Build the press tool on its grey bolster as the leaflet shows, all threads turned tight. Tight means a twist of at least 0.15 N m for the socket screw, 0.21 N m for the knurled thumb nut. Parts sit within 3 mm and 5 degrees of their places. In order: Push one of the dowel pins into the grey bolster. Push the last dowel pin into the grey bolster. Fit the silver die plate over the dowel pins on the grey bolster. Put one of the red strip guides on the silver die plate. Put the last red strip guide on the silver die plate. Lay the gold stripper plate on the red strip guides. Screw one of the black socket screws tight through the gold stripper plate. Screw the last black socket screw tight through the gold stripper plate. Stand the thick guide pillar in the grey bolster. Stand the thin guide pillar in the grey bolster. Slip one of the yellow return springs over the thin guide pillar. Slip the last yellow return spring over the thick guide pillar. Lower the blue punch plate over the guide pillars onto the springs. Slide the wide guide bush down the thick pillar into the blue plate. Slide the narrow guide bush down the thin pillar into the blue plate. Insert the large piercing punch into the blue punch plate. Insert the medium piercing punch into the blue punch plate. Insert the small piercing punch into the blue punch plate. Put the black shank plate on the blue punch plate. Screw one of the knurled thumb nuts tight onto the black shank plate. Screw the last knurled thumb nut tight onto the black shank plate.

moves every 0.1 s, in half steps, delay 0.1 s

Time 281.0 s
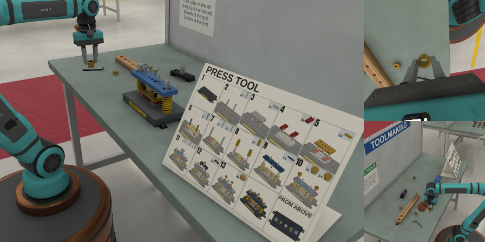C529 R412616583499600501417499444033

R611438415
R612438414
R616440411
R621440407
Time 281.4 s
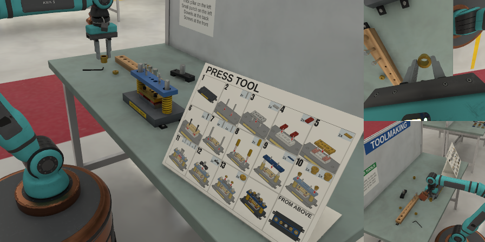C529 R429606570499600501417499444033

R626444403
R631448400
R626458404
R612472414
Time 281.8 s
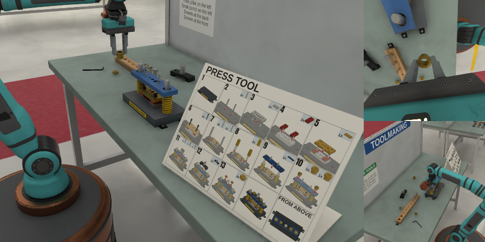C529 R448597556499600501417500444033

R590486430
R563498448
R539506466
R521512483
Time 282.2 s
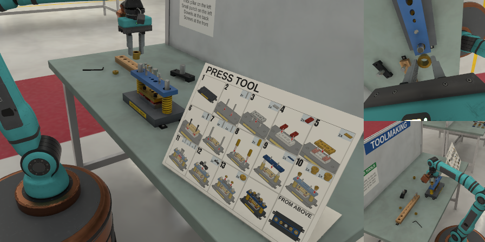C529 R464594544499600500417499444033

R508510491
R502506497
R498502499501500498500
hold
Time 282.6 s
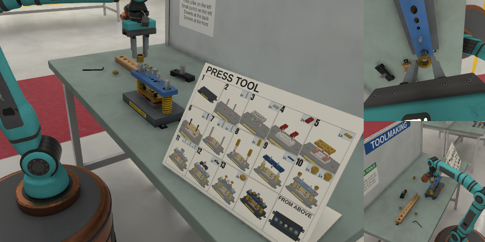C529 R467596542499600500417499444033

R498498499
hold
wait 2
R498500499
R498502499
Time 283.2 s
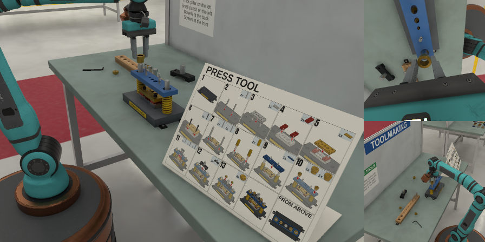C529 R467596542500600500417500444033

R498506499
R498508499
R498508499
R498510499
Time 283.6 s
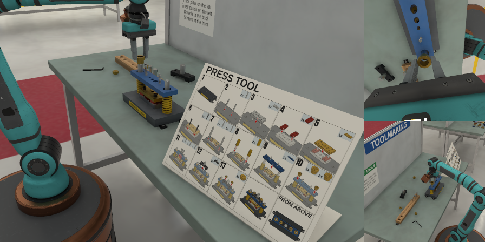C529 R467597542500600500417500444033

R497510498
R497512498
R497512498
R497514498
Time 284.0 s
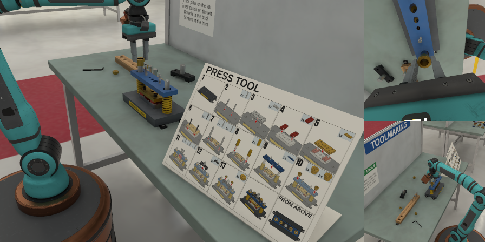C529 R467599542500600500417500444033

R497514498
R497514498
R497514498
R497514498
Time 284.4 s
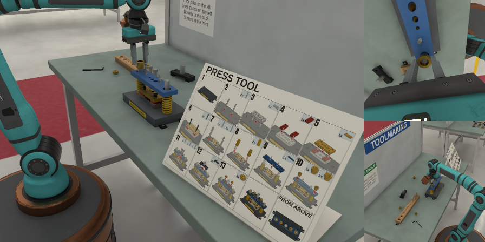C529 R467602542500600500417500444033

R497514498
R497514498
R497514498
R497514498
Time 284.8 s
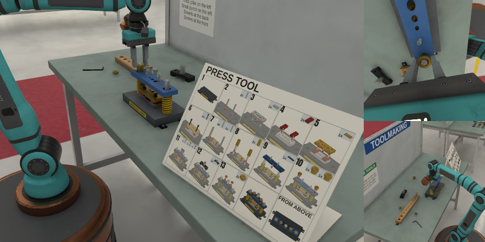C529 R467604542500600500417500444033

R497512498
R498514499
R498498499
hold
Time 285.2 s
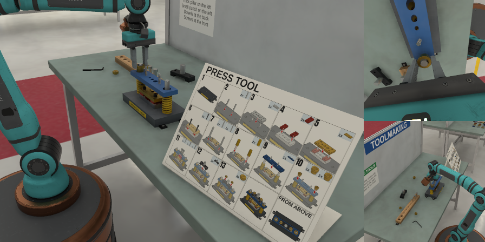C529 R467605542501600500417501444033

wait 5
R497500498
hold
R497502498
hold
hold
hold
R498502499
hold
hold
hold
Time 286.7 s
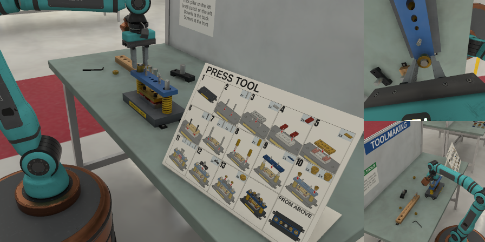C529 R467605542500600500417500444033

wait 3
R499502497
hold
R497502498
R495502497
R496502499
hold
R497502501
R499502502
